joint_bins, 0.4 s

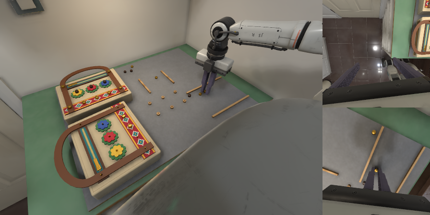R joints 94 86 -105 92 -90 79 -91, 384 -540 28, 0 0 -100, -99 -11 0, 13. L joints 145 60 -126 113 118 -93 45, 381 300 247, 0 0 -100, 0 -100 0, 128. Torso joints 371. Base. Head -41 48. Camera 129 -52 488, 50 -44 -75, -66 -75 0

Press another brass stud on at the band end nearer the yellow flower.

131 132 140 174 124 144 171 0 128 128 128 128 128 128 128 255 128 128 128 128 128 128
